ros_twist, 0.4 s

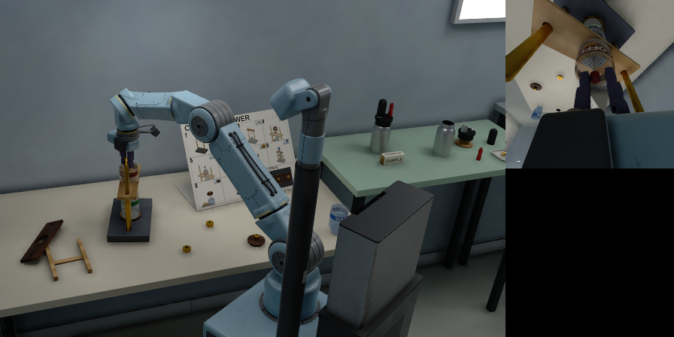R 688 23 231, 0 -2 -100, 100 0 0, 21. Base. Camera -627 1089 1159, 54 -69 -49, -76 -64 6

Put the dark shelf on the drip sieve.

twist: {linear: {x: -0.009, y: 0.001, z: 0.000}, angular: {x: 0.00, y: 0.00, z: 0.00}}
gripper: {position: 0.028}
cmd_vel: {linear: {x: 0.000, y: 0.000}, angular: {z: 0.000}}
